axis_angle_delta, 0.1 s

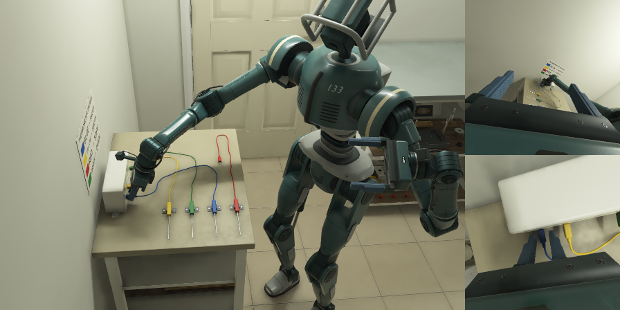R 672 -281 53, 34 -21 -91, -53 -85 0, 26. L 354 337 461, 72 -69 -7, -64 -69 34, 110. Base. Camera 1094 806 1144, -48 -61 -63, -80 60 3

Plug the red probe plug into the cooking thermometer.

right position: -0.2 0.0 0.3; rotation: 0.00 0.01 1.00 1.0
